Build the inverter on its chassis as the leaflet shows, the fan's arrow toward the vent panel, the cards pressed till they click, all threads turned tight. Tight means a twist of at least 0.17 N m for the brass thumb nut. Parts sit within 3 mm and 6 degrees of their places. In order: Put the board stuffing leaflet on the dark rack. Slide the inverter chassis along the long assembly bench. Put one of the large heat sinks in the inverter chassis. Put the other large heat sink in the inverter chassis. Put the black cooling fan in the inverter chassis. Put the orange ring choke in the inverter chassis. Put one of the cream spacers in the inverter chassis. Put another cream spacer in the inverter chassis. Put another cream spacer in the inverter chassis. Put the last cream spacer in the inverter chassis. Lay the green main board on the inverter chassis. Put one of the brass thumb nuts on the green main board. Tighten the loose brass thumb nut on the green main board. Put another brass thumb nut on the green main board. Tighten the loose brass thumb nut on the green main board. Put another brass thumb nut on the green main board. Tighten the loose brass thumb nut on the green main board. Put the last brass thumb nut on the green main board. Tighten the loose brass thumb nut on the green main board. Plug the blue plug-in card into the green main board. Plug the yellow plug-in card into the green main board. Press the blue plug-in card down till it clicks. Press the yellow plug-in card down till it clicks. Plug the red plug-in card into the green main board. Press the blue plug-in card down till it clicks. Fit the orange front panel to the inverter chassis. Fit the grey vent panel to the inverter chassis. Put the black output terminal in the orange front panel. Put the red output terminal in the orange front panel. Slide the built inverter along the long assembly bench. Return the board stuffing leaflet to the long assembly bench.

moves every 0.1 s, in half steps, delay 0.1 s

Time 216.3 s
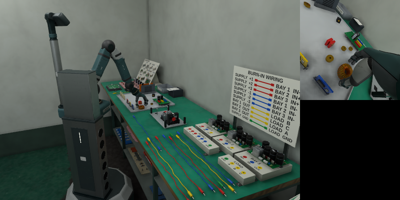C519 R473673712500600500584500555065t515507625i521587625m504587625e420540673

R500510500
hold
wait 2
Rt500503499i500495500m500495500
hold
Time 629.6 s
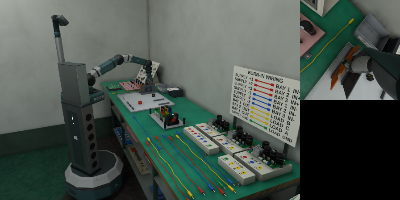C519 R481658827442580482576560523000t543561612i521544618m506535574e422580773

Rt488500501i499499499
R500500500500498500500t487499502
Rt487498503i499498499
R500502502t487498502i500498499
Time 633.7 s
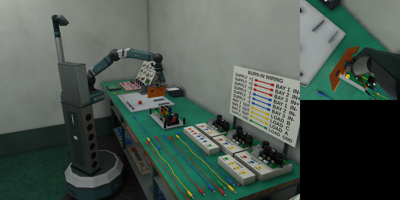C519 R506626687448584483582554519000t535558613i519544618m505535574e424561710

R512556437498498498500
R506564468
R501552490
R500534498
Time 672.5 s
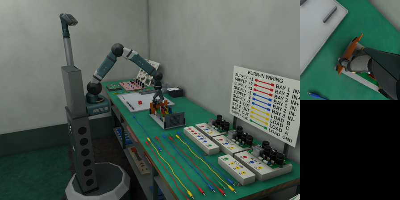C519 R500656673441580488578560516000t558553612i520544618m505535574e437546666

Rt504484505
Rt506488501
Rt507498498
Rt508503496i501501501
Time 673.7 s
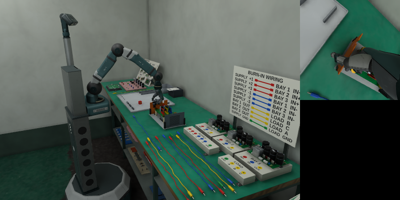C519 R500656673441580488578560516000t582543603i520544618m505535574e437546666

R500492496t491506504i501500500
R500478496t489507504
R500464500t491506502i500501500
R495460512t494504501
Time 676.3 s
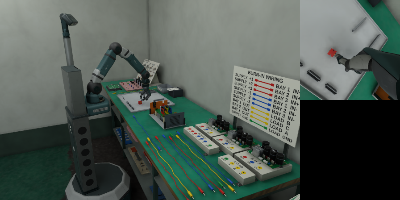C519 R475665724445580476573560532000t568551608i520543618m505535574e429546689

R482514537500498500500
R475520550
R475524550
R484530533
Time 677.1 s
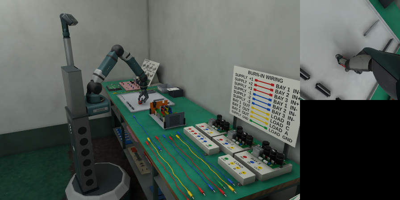C519 R469676735445580475573560533000t568551608i520543618m505535574e432551698

hold
R500500500500500500500
hold
Rt489507502
hold
Rt489506502
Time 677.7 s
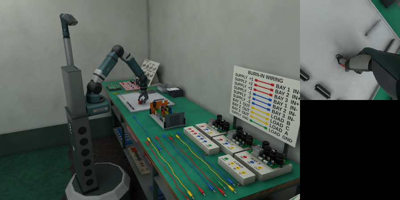C519 R469676735445580475573560533000t563554609i520543618m505535574e432552698

Rt490504502
Rt490502502
Rt490502503
Ri500498500
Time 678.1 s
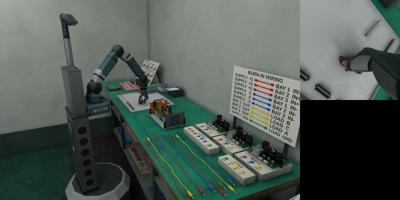C519 R469676736445580475573560533000t557555610i520544618m505535574e432552698

hold
Rt493502501
hold
hold
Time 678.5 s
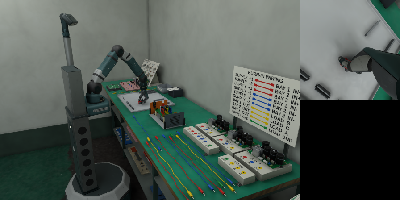C519 R469676736445580475573560533000t557554611i520544619m505535574e432552698

R500494498
R500484498
R507468492500502500500
R515452483
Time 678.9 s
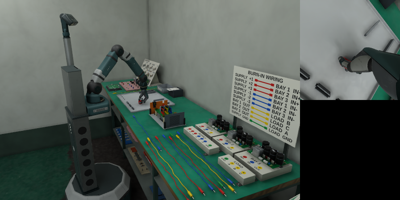C519 R469674735445580475573560533000t557554611i520545620m505535574e431551697

R528432468500504500500
R539418456500506500500
R545414451500508500500
R550418445500508500500
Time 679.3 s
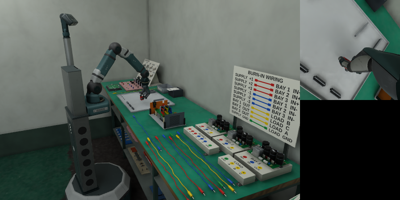C519 R476659728445580477574560530000t557554611i520546620m505535574e427544688

R560434436500510500500
R567454424500510502500
R574476419500510502500
R576492417500510500500
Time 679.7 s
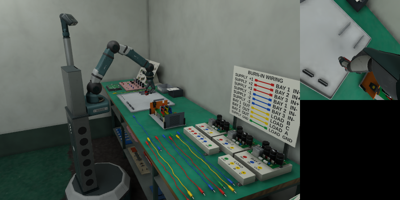C519 R487647716443580481576560526000t557554611i520546620m505535574e427542682

R576500417500508500500
R576502415500508500500
R576502417500508500500
R573500421500506500500
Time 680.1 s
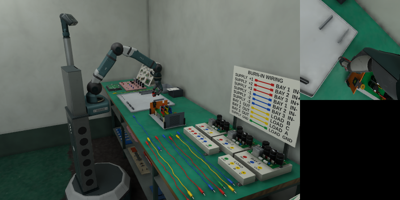C519 R503646698442580485577560520000t557554611i520546620m505535574e436546676

R563502430500504500500
R550502443
R535502460
R522504475500502498500
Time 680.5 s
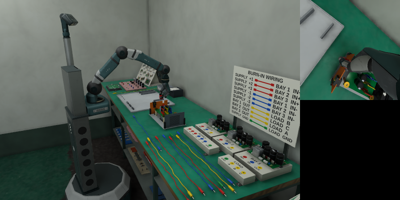C519 R516646683441580487578560517000t557554611i520546620m505535574e444552670

R511504489
R504500498500500500500
hold
hold
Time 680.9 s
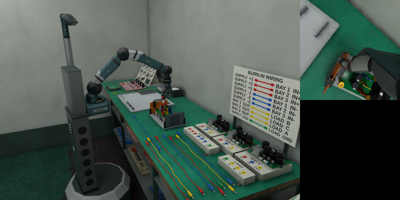C519 R519647680441580487578560517000t557554611i520546620m505535574e447554669

R498500500
hold
hold
hold
R500504498500498500500
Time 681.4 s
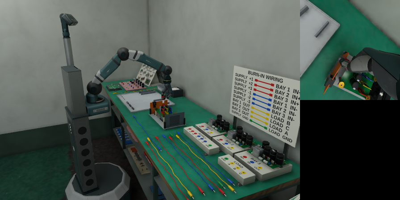C519 R519647680441580487578560517000t557554611i520546620m505535574e446554669

R500508498
hold
R500504500
R500506500
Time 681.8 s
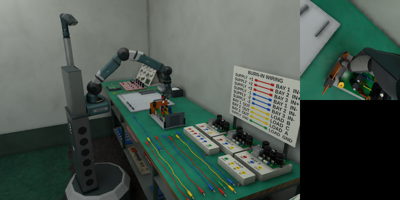C519 R519648680441580487578560518000t557554611i520546620m505535574e447554669

R500510500
R500512500
R500512500
hold
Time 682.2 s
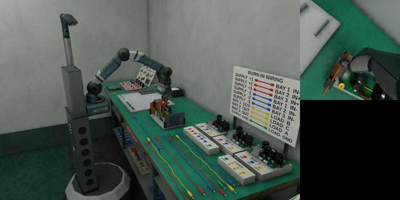C519 R519650680441580487578560518000t557554611i520546620m505535574e447555669

hold
hold
R500514502
R500528504500498500500
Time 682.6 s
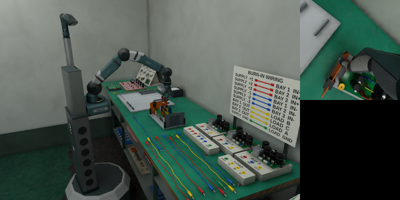C519 R519652680441580487578560518000t557554611i520546620m505535574e448555669

R500528504
R498520502
R498512500
hold
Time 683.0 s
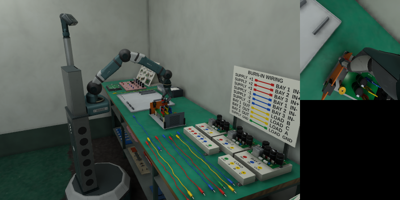C519 R519656681442580486578560518000t557554611i520544619m505535574e449557670

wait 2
Rt507488503i500499500
Rt508485503i500499500
Rt506485504i500501500
Rt505488502i500501500
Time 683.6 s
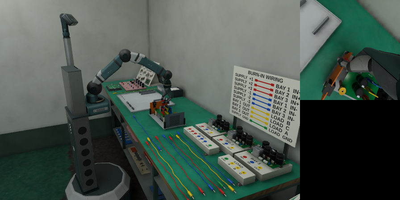C519 R519656680441580486578560518000t563544613i520543619m505535574e449557670

Rt503500499
Rt499506499
Rt499507499
Rt499505499
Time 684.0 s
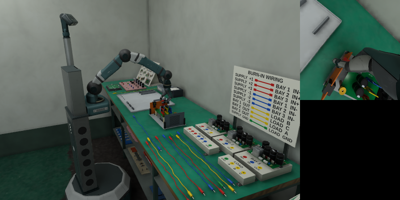C519 R519656680441580486578560518000t565542613i520544619m505535574e449557670

hold
hold
R500482498t500501500
R500462496t500501500
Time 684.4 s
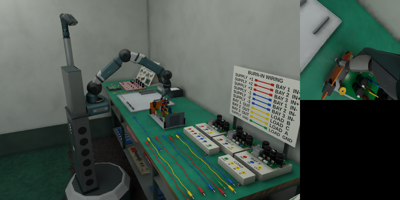C519 R519655680441580486578560518000t565545613i520544619m505535574e449556670

R500446496500502500500
R500442498
R500452500500500500500
R500468500
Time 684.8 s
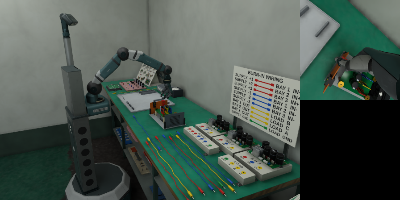C519 R519645680442580487578560518000t565546613i520544619m505535574e446554669

R500484500
hold
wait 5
Rt501494501i500496498
Rt501495501i500495497
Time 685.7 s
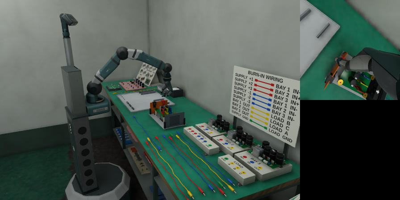C519 R519642680442580486578560518000t565546613i520544619m505535574e445552669

Rt501495500
Rt501495500i500498498
Rt501495500i500498498
Rt501495500
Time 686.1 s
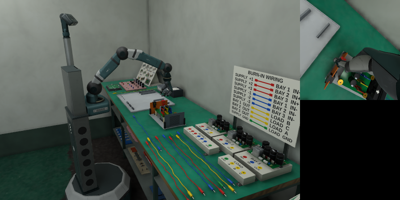C519 R519642680442580486578560518000t566539613i520539616m505535574e445552669

Rt501495500i500498498
Rt501494500
Rt502494500i500499498
Rt502494500i500499498
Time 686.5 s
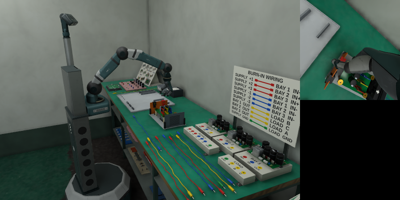C519 R519642680442580486578560518000t567533613i520537614m505535574e445552669

Rt502494500
Rt502494500i500499498
Rt502495500i500500499
Ri500499498
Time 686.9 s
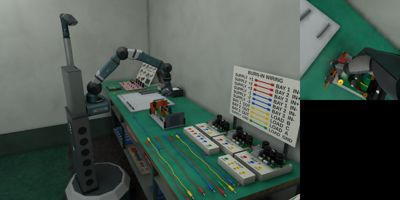C519 R519642680442580486578560518000t569527613i520536612m505535574e445552669

Rt501497499i499498497
hold
Rt501498499i500498497
Rt501500500i500499498
Rt501501500i500499498
Ri500499498
Rt501500499i500499498
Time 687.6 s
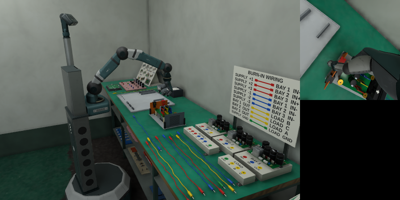C519 R519642680442580486578560518000t572523613i519533605m505535574e445552669

Ri500499498
Ri500499498
Rt501500499i500499498
Rt501501499i500499498
R498502496i500500498
R485508479500500496500t501501499i500500498
R467516460501502492500t501501499i500500498
R448522434501502488500t501501499i500499497
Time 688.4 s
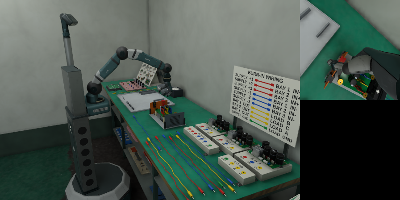C519 R518643678442581486578559518000t574524611i519532601m505535574e444551668

R435530420499502486500t501501499
R428534411499504486500t501501499i500499497
R428534409497506486500t501501499
R428534407497506484500t501501499i500500497
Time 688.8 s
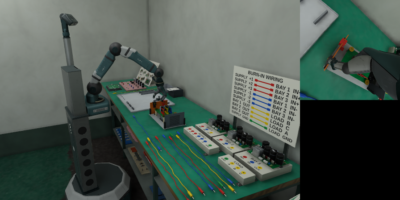C519 R504650660451586488585550516000t575525609i519531598m505535574e430541660

R430538409495508486500t501501499
R435554420495508488500t501501499i500500497
R448572432495506490500t501501499i500500497
R469580456496504494500t501501499
